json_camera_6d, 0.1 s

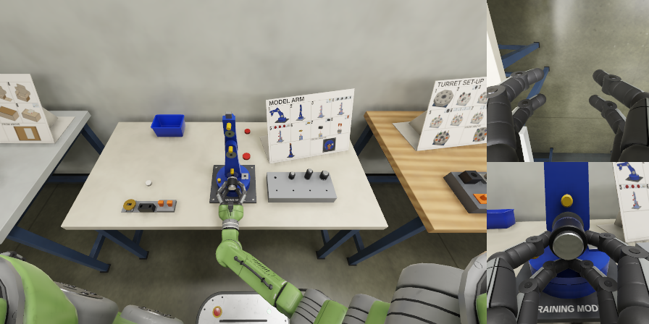R -45 98 830, 0 -79 61, 100 1 0, 32, tips 19 -23 146, 18 25 146, -18 5 145, -18 -4 145. L -603 305 516, 0 62 79, 1 79 -62, 58, tips 18 37 146, 18 -37 147, -18 -37 147, -18 37 147. Base. Head 0 52. Camera 798, 0 -61 -79
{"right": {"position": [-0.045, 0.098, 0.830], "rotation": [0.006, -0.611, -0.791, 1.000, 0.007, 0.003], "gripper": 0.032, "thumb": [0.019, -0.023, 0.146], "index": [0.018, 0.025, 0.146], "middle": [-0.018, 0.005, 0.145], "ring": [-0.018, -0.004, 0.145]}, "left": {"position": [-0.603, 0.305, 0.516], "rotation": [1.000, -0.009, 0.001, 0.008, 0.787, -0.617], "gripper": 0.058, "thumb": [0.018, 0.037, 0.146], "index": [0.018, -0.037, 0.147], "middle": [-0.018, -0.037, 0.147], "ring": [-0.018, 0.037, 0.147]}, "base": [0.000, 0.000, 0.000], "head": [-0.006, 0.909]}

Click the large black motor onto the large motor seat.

{"right": {"position": [-0.045, 0.098, 0.830], "rotation": [0.007, -0.613, -0.790, 1.000, 0.007, 0.003], "gripper": 0.017, "thumb": [0.018, 0.010, 0.129], "index": [0.017, -0.023, 0.117], "middle": [-0.018, -0.036, 0.111], "ring": [-0.018, 0.036, 0.112]}, "left": {"position": [-0.604, 0.306, 0.516], "rotation": [1.000, -0.009, 0.002, 0.008, 0.788, -0.616], "gripper": 0.058, "thumb": [0.018, 0.037, 0.146], "index": [0.018, -0.037, 0.147], "middle": [-0.018, -0.037, 0.147], "ring": [-0.018, 0.037, 0.147]}, "base": [0.000, 0.000, 0.000], "head": [-0.006, 0.909]}
